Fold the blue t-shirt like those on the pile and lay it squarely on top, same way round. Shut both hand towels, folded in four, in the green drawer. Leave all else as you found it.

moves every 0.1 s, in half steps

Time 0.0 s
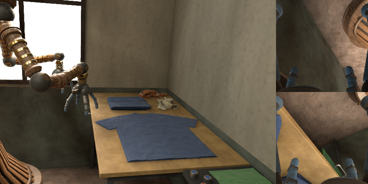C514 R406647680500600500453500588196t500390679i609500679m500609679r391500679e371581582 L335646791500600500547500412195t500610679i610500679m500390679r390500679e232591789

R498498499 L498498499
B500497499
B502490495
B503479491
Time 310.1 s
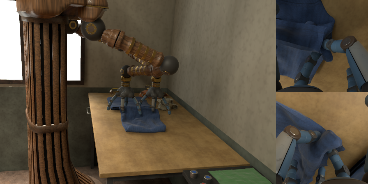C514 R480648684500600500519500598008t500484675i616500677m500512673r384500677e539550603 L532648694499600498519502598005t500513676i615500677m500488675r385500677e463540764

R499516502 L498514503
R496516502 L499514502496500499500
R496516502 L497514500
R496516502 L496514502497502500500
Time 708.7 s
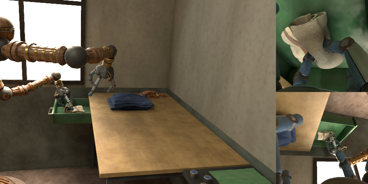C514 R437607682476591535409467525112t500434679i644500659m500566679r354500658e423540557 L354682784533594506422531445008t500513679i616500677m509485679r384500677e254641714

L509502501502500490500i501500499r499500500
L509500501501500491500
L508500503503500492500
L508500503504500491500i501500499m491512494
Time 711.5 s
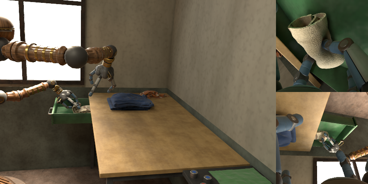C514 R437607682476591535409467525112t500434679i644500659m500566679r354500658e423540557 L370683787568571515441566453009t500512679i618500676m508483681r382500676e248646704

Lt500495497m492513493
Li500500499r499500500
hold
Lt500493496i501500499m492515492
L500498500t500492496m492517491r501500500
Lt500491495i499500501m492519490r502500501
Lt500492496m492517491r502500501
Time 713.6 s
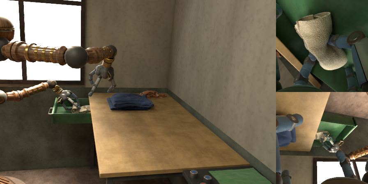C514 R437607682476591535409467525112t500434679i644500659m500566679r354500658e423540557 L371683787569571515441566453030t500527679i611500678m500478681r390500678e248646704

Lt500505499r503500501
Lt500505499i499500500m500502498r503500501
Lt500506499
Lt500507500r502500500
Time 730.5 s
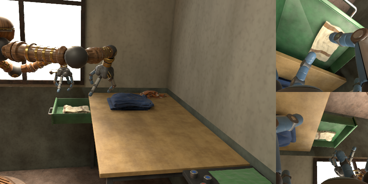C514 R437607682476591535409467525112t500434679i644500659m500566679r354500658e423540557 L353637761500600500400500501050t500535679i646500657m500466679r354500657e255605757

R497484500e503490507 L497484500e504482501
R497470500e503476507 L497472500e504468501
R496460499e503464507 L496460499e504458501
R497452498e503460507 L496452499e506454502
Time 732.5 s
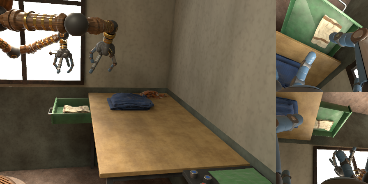C514 R437570682476591535409466525112t500434679i644500659m500566679r354500658e423503557 L353600761500600500400500501050t500535679i646500657m500466679r354500657e255567757

hold
hold
hold
B501499499
B504498498
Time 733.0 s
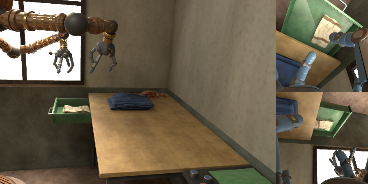C514 R438569681476591535409467525112t500434679i644500659m500566679r354500658e423503557 L353599761500600500400500501050t500535679i646500657m500466679r354500657e255567757

B508497497
B512495496
B516493494
B519491492
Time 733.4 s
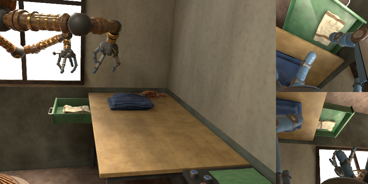C514 R444569682477591535409467526112t500434679i644500659m500566679r354500658e427503557 L361599762500600500400500503050t500535679i646500657m500466679r354500657e262567759

B522489491
R497496498 B525488490
B528487488
B531486487
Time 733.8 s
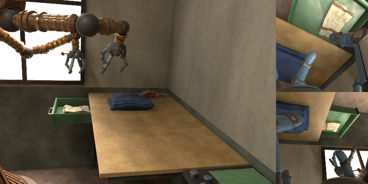C514 R458569680478591536410467529112t500434679i644500659m500566679r354500658e436503556 L378599763500600500400500506050t500535679i646500657m500466679r354500657e278567764

B534484486
B536483485
B538482484
B540481484
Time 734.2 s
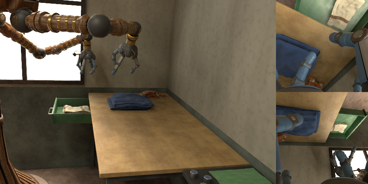C514 R478569678480591537412467533112t500434679i644500659m500566679r354500658e449503555 L401599764500600500401500511050t500535679i646500657m500466679r354500657e300567769

B542480483
B543479482
B545479481
B546479481
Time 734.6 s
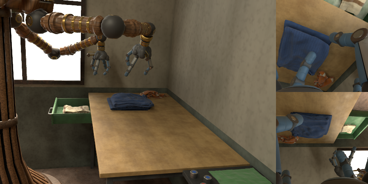C514 R501569673482591538414467538112t500434679i644500659m500566679r354500658e465503552 L429599764500600500401500516050t500535679i646500657m500466679r354500657e328567775

B546478481
B546477481
B547478481
B547478481
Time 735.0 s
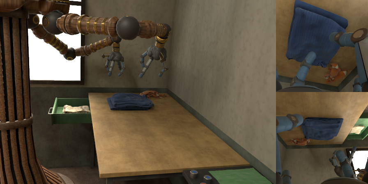C514 R525569667484591539416466543112t500434679i644500659m500566679r354500658e482503549 L458599762500600500403500522050t500535679i646500657m500466679r354500657e358567779

B546478481
B545478481
B545479482
B543480482
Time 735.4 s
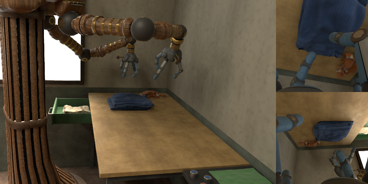C514 R545569661486591540419466547112t500434679i644500659m500566679r354500658e498503545 L483599760500600500404500527050t500535679i646500657m500466679r354500657e388567781

B541480483
B540481483
B538482484
B535483485
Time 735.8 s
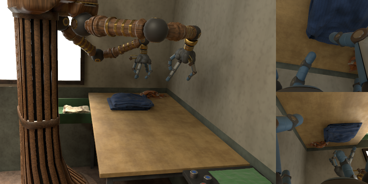C514 R565569654488591541421466551112t500434679i644500659m500566679r354500658e512503540 L509599755500600500405500532050t500535679i646500657m500466679r354500657e415567782

B533484487
B531486488
B528488489
B524489490
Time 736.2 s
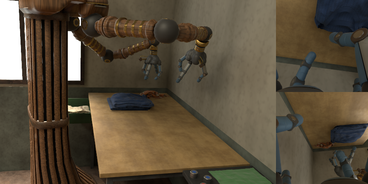C514 R582569648490591541423466555112t500434679i644500659m500566679r354500658e523503536 L530599751500600500407500536050t500535679i646500657m500466679r354500657e435567782

B521490491
B518492492
B514493494
B510495496
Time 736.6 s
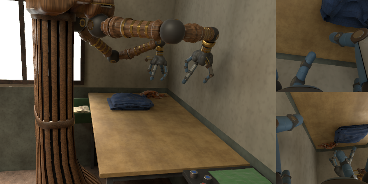C514 R590569644491591541425466556112t500434679i644500659m500566679r354500658e529503533 L540599748500600500407500538050t500535679i646500657m500466679r354500657e447567781

B507497497
B504499498
hold
hold
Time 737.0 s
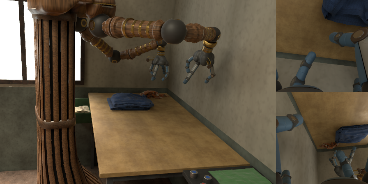C514 R591569643491591541425466557112t500434679i644500659m500566679r354500658e531503533 L542599748500600500408500538050t500535679i646500657m500466679r354500657e450567781

hold
hold
L498500503
L496500519500496500500e496484517
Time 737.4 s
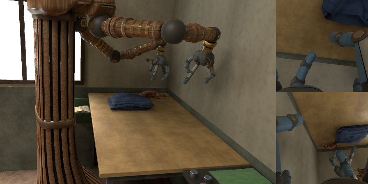C514 R591569643491591541425466557112t500434679i644500659m500566679r354500658e531503533 L542600748500600500408500538050t500535679i646500657m500466679r354500657e450567781

L492498536500494500500e489472534
L491496548500492500500e487466540
L490500549498492499500e485466539
L492500550498490499500e482462539
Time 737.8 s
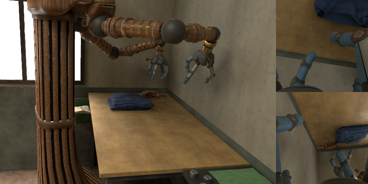C514 R591569643491591541425467557112t500434679i644500659m500566679r354500658e531503533 L540600758500600500405500532050t500535679i646500657m500466679r354500657e446561789

L492500553500490500500e484460537
L491500555500490500500e484454540
L490500556500490500500e482446543
L491500562500488500500e482448539
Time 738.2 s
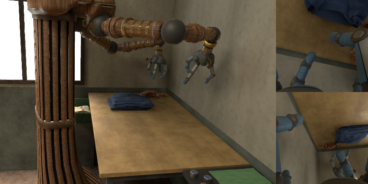C514 R591569643491591541425466557112t500434679i644500659m500566679r354500658e531503533 L539600770500600501403500525050t500535679i646500657m500466679r354500657e441551798

L491502562498488499500e483470525
L491502562498490499500
L492502563500490500500
L491504565500488500500
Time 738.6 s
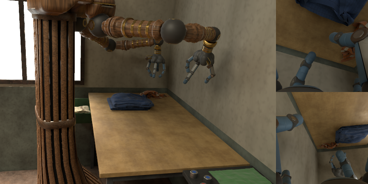C514 R591569643491591541425467557112t500434679i644500659m500566679r354500658e531503533 L538601784500600500401500516050t500535679i646500657m500466679r354500657e436547803

L491504565500488500500
L491504565500488500500
L491504565501488498500e494490508
L491506565501488498500e494490508
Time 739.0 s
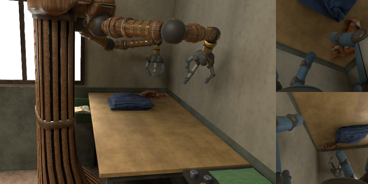C514 R591569643491591541425467557112t500434679i644500659m500566679r354500658e531503533 L537602797500600499400500508050t500535679i646500657m500466679r354500657e433546805

L492506563500488500500e498490506
L492508560500488500500
L493508559503488500500
L493510559503488500500
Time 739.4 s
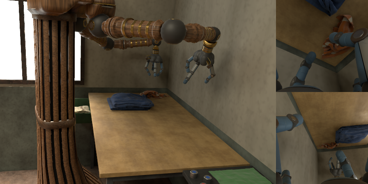C514 R591569643491591541425467557112t500434679i644500659m500566679r354500658e531503533 L536604812500600500400500498050t500535679i646500657m500466679r354500657e432545806

L494510557501488498500
L494510554501488498500
L495510553500490500500
L494510550500490500500e513486499
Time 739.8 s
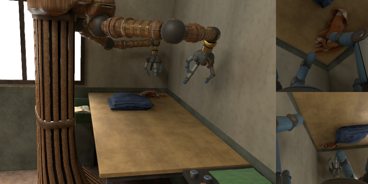C514 R591569643491591541425467557112t500434679i644500659m500566679r354500658e531503533 L535607824500600499401499490050t500535679i646500657m500466679r354500657e432544806

L495510545503490500500
L496508544503492500500
L495508538501492498500
L496504524
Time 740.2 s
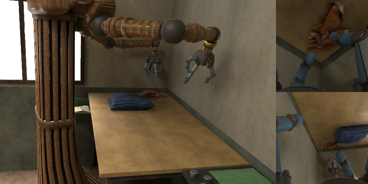C514 R591569643491591541425467557112t500434679i644500659m500566679r354500658e531503533 L535609833500600500401500483050t500535679i646500657m500466679r354500657e433542807

hold
hold
hold
hold
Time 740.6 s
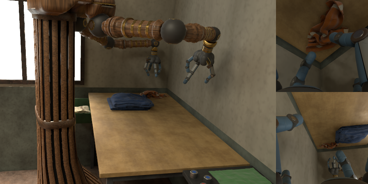C514 R591569643491591541425467557112t500434679i644500659m500566679r354500658e531503533 L535609833500600500401500483050t500535679i646500657m500466679r354500657e433542807

hold
L488502496
L480506493
L474508492500502500500
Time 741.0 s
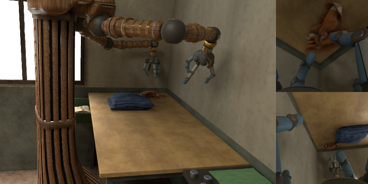C514 R591569643491591541425467557112t500434679i644500659m500566679r354500658e531503533 L532610832500600500401500483050t500535679i646500657m500466679r354500657e430544807

L472508491
L471508489
L471510489500502500500
L471510489
